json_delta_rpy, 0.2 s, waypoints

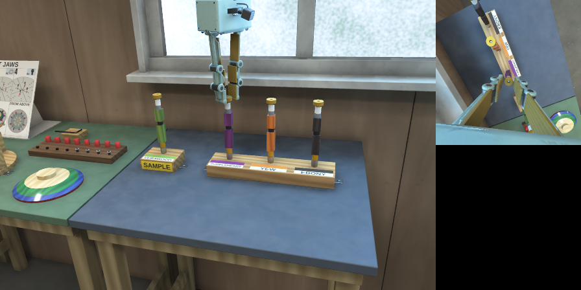R 820 -221 236, 0 0 -100, 53 85 0, 34. Base. Camera 562 721 515, 27 -87 -41, -96 -28 -5

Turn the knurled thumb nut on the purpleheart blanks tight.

{"arm": {"position": {"x": -0.2, "y": -0.1, "z": 0.1}, "rotation": {"roll": -0.1, "pitch": 0.1, "yaw": 0.0}, "grip": 0.11}, "base": {"forward": 0.1, "left": 0.0, "turn_left": 0.0}}
